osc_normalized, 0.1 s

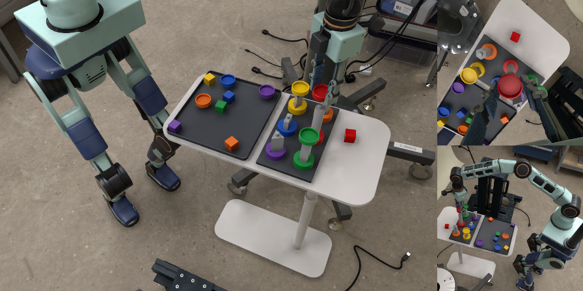R 632 272 894, -1 0 -100, 94 -34 -1, 45. Base. Camera 933 -329 1519, -46 40 -79, 71 70 -6

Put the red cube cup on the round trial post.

[0.000, 0.000, 0.000, 0.000, 0.000, 0.000, 0.48, 0.000, 0.000, 0.000]
